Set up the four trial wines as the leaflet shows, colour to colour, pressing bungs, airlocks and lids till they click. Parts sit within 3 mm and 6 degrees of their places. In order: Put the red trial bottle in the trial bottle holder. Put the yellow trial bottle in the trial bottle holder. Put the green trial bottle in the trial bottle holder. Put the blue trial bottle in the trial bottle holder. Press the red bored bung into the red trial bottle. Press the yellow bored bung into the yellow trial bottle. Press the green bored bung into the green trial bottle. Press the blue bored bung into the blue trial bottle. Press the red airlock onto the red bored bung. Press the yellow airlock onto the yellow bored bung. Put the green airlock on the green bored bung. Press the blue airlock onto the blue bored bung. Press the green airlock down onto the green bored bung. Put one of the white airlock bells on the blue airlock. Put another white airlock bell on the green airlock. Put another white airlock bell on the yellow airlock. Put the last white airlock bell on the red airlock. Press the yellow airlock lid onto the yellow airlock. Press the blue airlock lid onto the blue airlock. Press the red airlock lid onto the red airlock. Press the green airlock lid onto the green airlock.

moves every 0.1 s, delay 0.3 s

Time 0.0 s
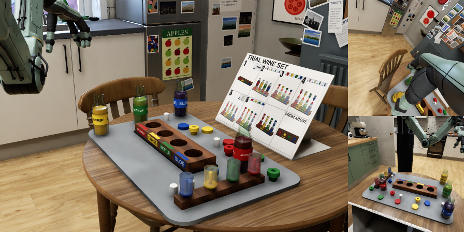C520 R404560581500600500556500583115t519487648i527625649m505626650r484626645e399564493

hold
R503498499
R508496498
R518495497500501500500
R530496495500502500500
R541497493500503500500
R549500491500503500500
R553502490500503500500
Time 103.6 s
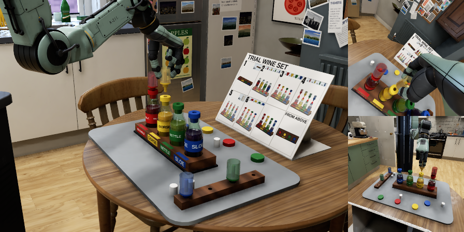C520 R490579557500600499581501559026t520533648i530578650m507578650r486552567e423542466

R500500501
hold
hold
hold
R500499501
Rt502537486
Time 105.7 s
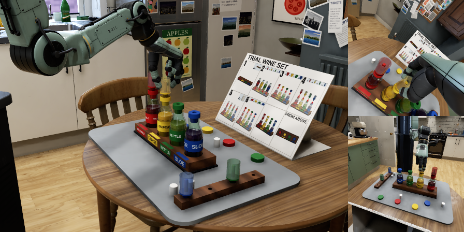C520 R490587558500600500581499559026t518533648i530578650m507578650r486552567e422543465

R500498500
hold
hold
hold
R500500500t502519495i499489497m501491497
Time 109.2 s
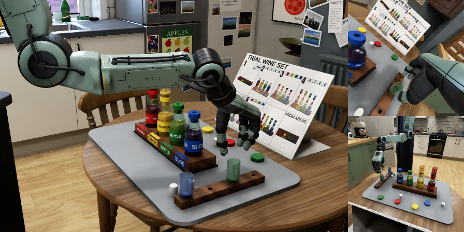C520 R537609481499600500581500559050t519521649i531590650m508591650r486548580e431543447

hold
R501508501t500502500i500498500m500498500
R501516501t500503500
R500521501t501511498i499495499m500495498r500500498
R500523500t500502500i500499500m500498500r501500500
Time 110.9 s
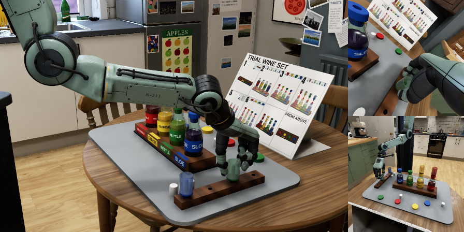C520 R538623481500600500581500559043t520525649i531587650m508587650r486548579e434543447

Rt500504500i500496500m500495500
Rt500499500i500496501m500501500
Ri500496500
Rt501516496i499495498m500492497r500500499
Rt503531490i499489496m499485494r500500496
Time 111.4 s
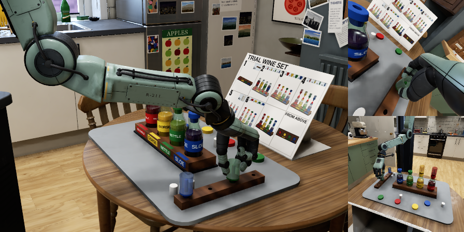C520 R538623481500600500581500559030t520531649i531581650m508580650r486548579e434543447

Rt502529491m499486495
Rr500500496
R500497500t502528491i498487496m499485495r500500497
R500491500r500500497
R499480501r500501497
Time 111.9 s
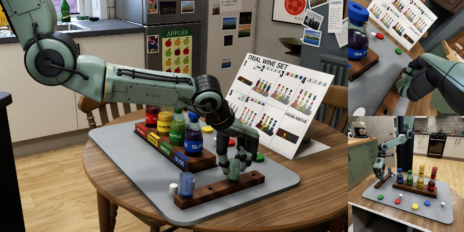C520 R538623481500600500581500559027t520534648i531579650m508580650r487548576e434543447

R499468502m500486495r500501497
R498459507t502530490i498487496m500485494r500501497
R495454517t503534487i498485495m500483493r500501497
R492456528t503537485i498483494m500481492
R490463538t504539484i498482494r500501498
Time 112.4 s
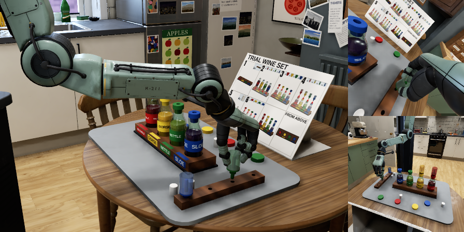C520 R538615482500600500581500559027t520533649i531579649m507579650r486549571e432543447

R488471545r500502499
R487476549
R485479550
R483481550
R479482548
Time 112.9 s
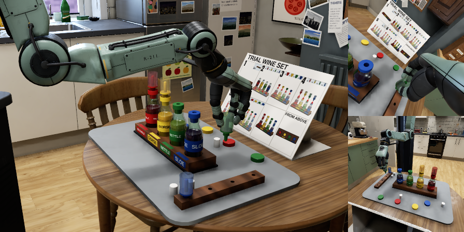C520 R532592501500600499581500559026t520534648i532579649m509579650r486551568e430544452

R474483545
R468482540
R461483533
R458486525
R459490518
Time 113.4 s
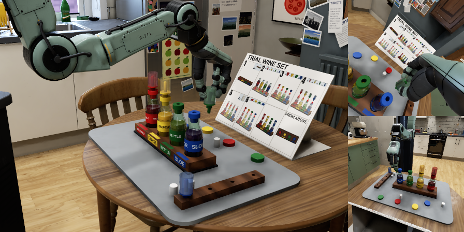C520 R521582527500600499581500559026t520534648i532579649m509579650r486552568e429543458

R469496512
R485506506
R496509502
hold
hold
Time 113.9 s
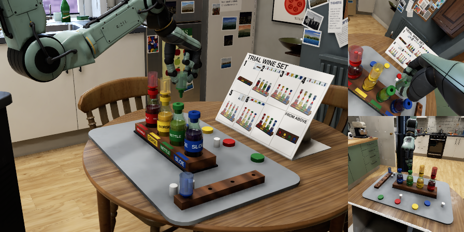C520 R502576537501600500581500559026t520534648i532579649m509579650r486552568e422544458

hold
hold
R500504499502500498500
R500508498503500497500m498480491
R499510498502500498500
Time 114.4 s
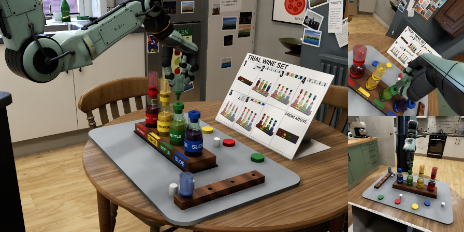C520 R501579538500600500581500559026t520534648i532579649m509579650r486552568e421544457

R499509499
R499511500
R499514500
R499518499
R499521499
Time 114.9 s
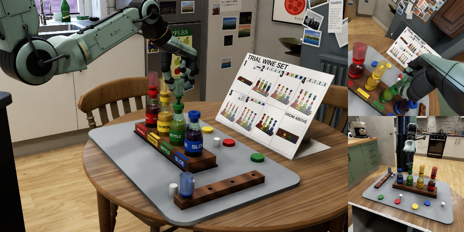C520 R501582538503600503581496559026t520534648i531579649m507579649r486552568e419545454

R500519500
R499513500m501484494
hold
hold
R499503500
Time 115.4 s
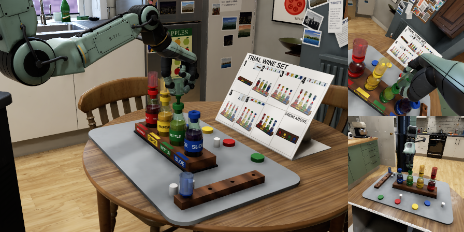C520 R501586538504600503581495559024t518536648i533581650m506576648r486552568e418545454

R499498500
R500497501
hold
hold
R499499499
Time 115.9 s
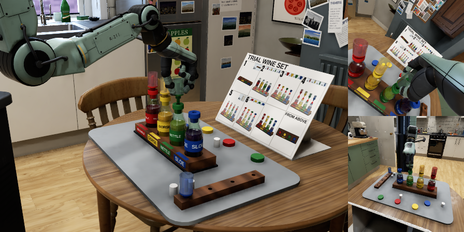C520 R501585537503600503581496559024t519536648i533581650m507576649r486552568e418545454

R500501500
R500507500
R500512500
R499511499
R499510499
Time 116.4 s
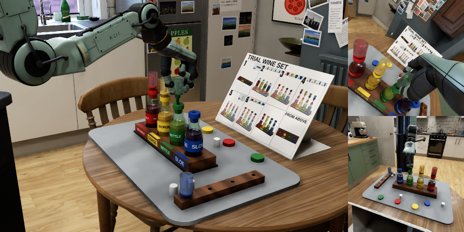C520 R500585538503600503581496559024t519536648i533582650m507576649r486552568e418545454

hold
hold
R499509500
R499503499
R499498499
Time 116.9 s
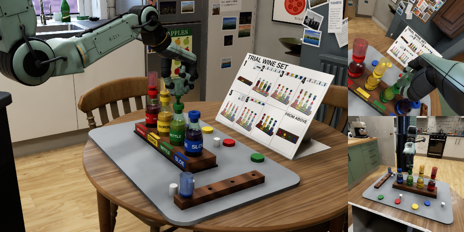C520 R501586538504600504580495559024t519536648i533581650m507576648r486552568e418545454

R500497500
hold
hold
hold
hold
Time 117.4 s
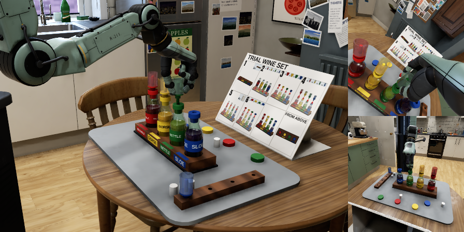C520 R501585538503600503581496559024t519536648i533582650m507576649r486552568e418545454

hold
R501501501
hold
hold
hold
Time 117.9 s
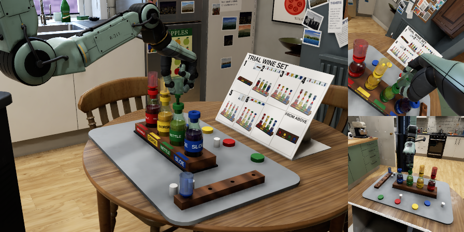C520 R501585538503600503581496559024t519536648i533582650m507576649r486552568e418545454

R500507500
R500513500
R499512499
hold
hold
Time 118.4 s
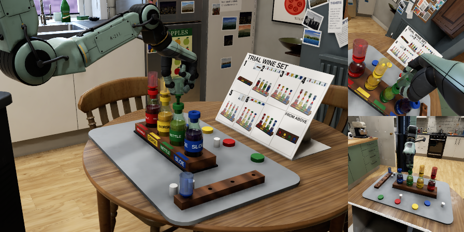C520 R501586538504600503580495559024t519536648i533581650m507576649r486552568e418545454

R500512500
hold
R499508499
R499502499
R500498500
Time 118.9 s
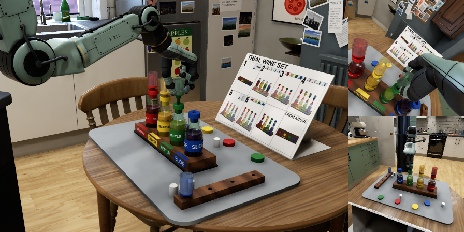C520 R501586538504600504580495559024t519536648i533581650m507576648r486552568e418545454

R500498500
hold
hold
hold
R500501500t504530489i496484495m500487494
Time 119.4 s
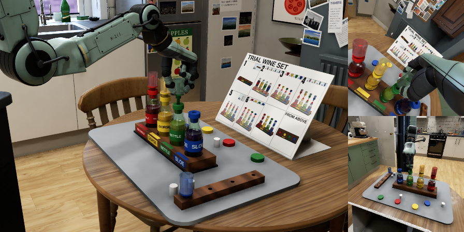C520 R501585538503600503581496559024t519536648i533582650m507576649r486552568e418545454

R500502501t501512497i498494499m500495498
Rt500499500i500501500m500501500
R500499500
R500494499m500501500
R500489500t500500499i500501500
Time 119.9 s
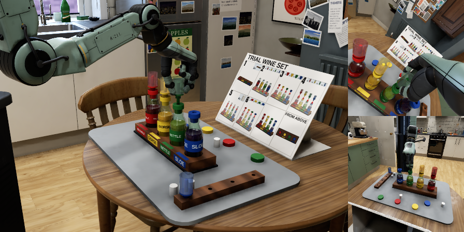C520 R501585538503600503581496559025t519536648i533582650m507576649r486552568e418545454

R500487500t500498500i500502500m500502500
R500486499t500492500i499506500m500507500r500499503
R503480493499500501500t500488501i498509500m501512501r500497507
R505474486i498507500r500497508
R507474480498500502500i499503500r500498507
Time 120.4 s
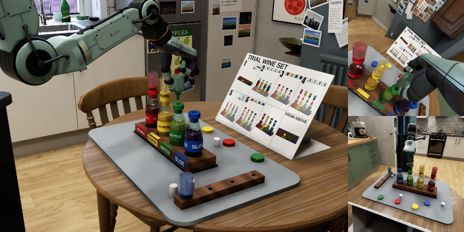C520 R501581537503600503581496559030t519533648i533585650m507579649r486552568e419545454

R509478476498500503500t501499500i499499500r500499505
R508486480i500498500
R505493488r500500502
R501498495i500499500
hold
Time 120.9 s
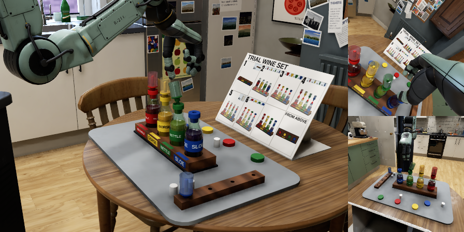C520 R504568528500600501581499559051t519522649i531592650m508590650r487548578e422545455

hold
hold
hold
B493500500
R500500500 B480500500
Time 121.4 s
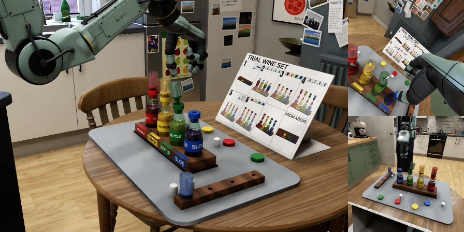C520 R505567526500600500581500559050t520522648i531591650m508591650r487548579e422545455

B466500500
B457500500
B451500500
B449500500
B453500500
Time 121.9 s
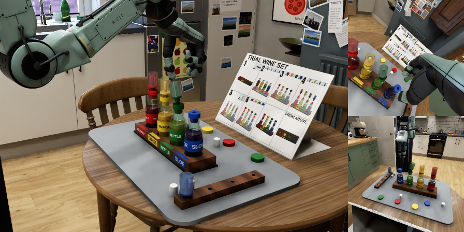C520 R502568513500600500581500559050t520522648i531591650m508591650r487548579e419545442

B460500500
B471500500
B485500500
hold
R501502504
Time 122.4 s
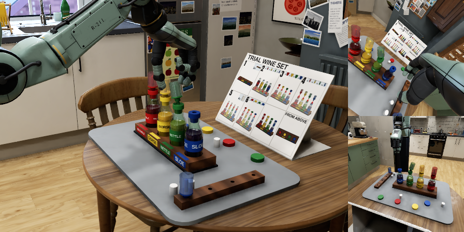C520 R497567491500600501581500559050t520522648i531591650m508591650r487548579e414545422

hold
hold
hold
R500500492
R501504488
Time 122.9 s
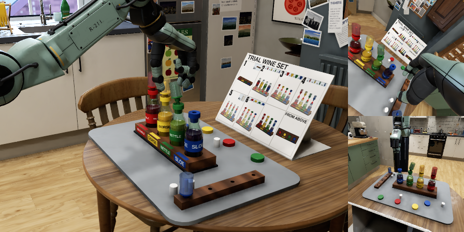C520 R496568490500600500581500559050t520522648i531591650m508591650r487548579e413545418

R504514485
R506523481
R507532476
R508537473
R508540473
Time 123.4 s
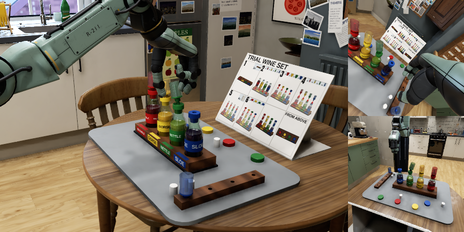C520 R497572484500600500581500559050t520522648i531591650m508591650r487548579e411545416

R509541474
R509541474
R508539474
R507535478500500499500
R505529483
